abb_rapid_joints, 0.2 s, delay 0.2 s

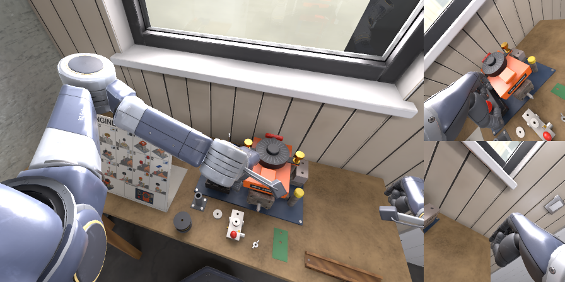R joints 98 68 -106 116 18 -37 53, 483 -365 188, 41 -6 -91, 91 -10 41, 0, tips 21 44 80, 17 48 125, 6 44 74, -10 40 66, -22 38 60. L joints 26 93 -103 121 47 -74 91, 400 24 196, 0 0 -100, -97 25 0, 29, tips 16 -16 107, 16 -78 108, 6 -43 75, -10 -40 67, -21 -39 60. Torso joints 617. Base. Camera 106 24 686, 61 21 -76, 32 -95 0
T_ROB_R: MoveAbsJ [98.1,68.0,-106.1,116.3,18.1,-37.4,52.6], vmax, fine, tool0;
T_ROB_R: g_MoveTo 0.0;
T_ROB_R: Set_thumb [21.1,43.8,80.4];
T_ROB_R: Set_index [17.2,47.9,124.5];
T_ROB_R: Set_middle [6.1,43.5,74.3];
T_ROB_R: Set_ring [-10.0,40.0,65.8];
T_ROB_R: Set_little [-21.9,38.4,59.8];
T_ROB_L: MoveAbsJ [25.5,93.2,-103.5,121.3,47.3,-74.4,91.0], vmax, fine, tool0;
T_ROB_L: g_MoveTo 29.5;
T_ROB_L: Set_thumb [15.8,-16.1,106.9];
T_ROB_L: Set_index [15.9,-77.9,107.7];
T_ROB_L: Set_middle [6.2,-43.2,74.5];
T_ROB_L: Set_ring [-9.7,-40.1,66.6];
T_ROB_L: Set_little [-21.4,-39.3,59.8];
Set_torso [616.8];
Set_base [0.0,0.0,0.0];

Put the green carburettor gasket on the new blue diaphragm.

T_ROB_R: MoveAbsJ [98.2,67.7,-106.3,116.1,17.8,-37.2,52.6], vmax, fine, tool0;
T_ROB_R: Set_thumb [20.8,44.1,80.2];
T_ROB_R: Set_index [16.6,48.5,125.0];
T_ROB_R: Set_middle [6.0,43.6,74.9];
T_ROB_R: Set_ring [-10.0,40.0,65.7];
T_ROB_R: Set_little [-21.8,38.4,59.7];
T_ROB_L: MoveAbsJ [22.8,93.4,-103.7,123.0,47.5,-66.5,80.5], vmax, fine, tool0;
T_ROB_L: Set_thumb [15.7,-15.6,106.8];
T_ROB_L: Set_index [15.4,-77.5,107.7];
T_ROB_L: Set_middle [6.3,-43.3,74.6];
T_ROB_L: Set_ring [-9.7,-40.1,66.7];
T_ROB_L: Set_little [-21.2,-39.3,59.9];
Set_torso [618.8];
Set_base [0.0,0.1,0.0];
